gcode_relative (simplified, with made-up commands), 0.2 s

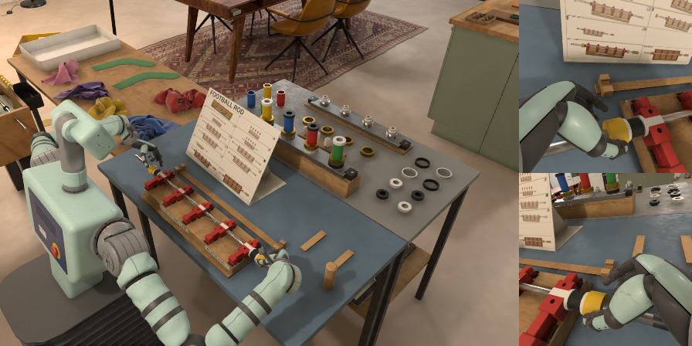R 419 -399 59, -11 79 -60, 99 1 -17, 32, tips 13 9 105, 12 69 105, 5 37 65. L 421 225 58, -26 -78 -57, -90 -1 43, 33, tips 12 -8 104, 13 -70 106, 5 -37 64. Base. Camera -176 -1000 1089, 53 56 -64, 73 -69 0

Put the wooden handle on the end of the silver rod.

T1 G91 G1 X2.5 Y-6.3 Z30.6 A0.0 B0.0 C0.0 S31.9
T1 M100 (middle) 0.1 -1.2 -1.7
T2 G91 G1 X6.7 Y5.9 Z30.7 A0.0 B0.0 C0.0 S32.3
T2 M100 (middle) 0.0 0.1 -1.5
